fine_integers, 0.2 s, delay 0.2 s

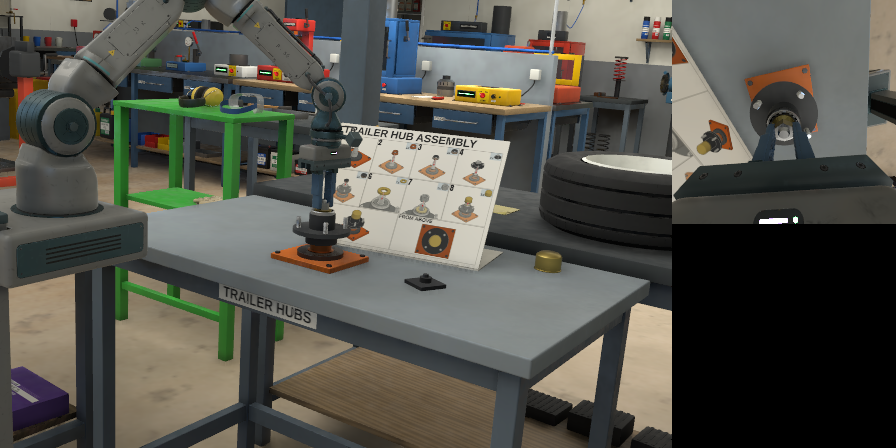R 506 -287 948, 0 -1 -100, -99 14 0, 23. Base. Camera -863 -1286 1290, 80 56 -22, 59 -81 6
50561,-28739,94757,20521,-23733,52,2324,0,0,0

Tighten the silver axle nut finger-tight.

50690,-28798,94837,7592,-30490,135,24,-2,-4,-3
